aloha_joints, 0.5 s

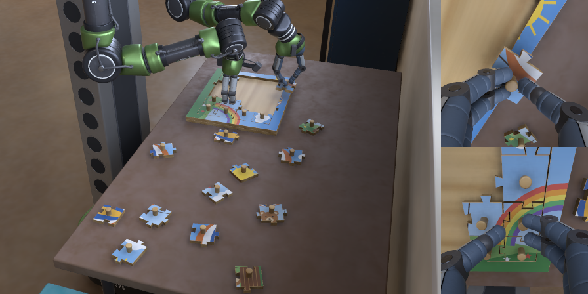R joints -34 -8 113 39 -92 114, 319 24 69, -5 -1 -100, 30 -96 0, 19, tips 0 -19 146, 12 17 146, -12 17 146. L joints -14 -11 116 -31 -78 -131, 436 194 76, 1 1 -100, 80 60 1, 6, tips 0 12 146, 12 -11 147, -12 -11 147. Torso joints 660. Base. Camera 928 -1206 852, -38 72 -58, 89 46 0
[-0.236, -0.193, 2.028, -0.539, -1.365, -2.283, 0.04, 0.000, 0.012, 0.146, 0.012, -0.011, 0.147, -0.012, -0.011, 0.147, -0.590, -0.147, 1.964, 0.678, -1.614, 1.981, 0.15, 0.000, -0.019, 0.146, 0.012, 0.017, 0.146, -0.012, 0.017, 0.146, 0.660, 0.000, 0.000, 0.000]

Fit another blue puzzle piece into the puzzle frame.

[-0.680, -0.232, 2.038, -0.684, -1.628, -1.870, 0.03, 0.000, 0.011, 0.145, 0.012, -0.010, 0.146, -0.012, -0.011, 0.146, -0.070, -0.174, 1.993, 0.708, -1.787, 1.740, 0.15, 0.000, -0.019, 0.146, 0.012, 0.018, 0.146, -0.012, 0.016, 0.146, 0.660, 0.000, 0.000, 0.000]
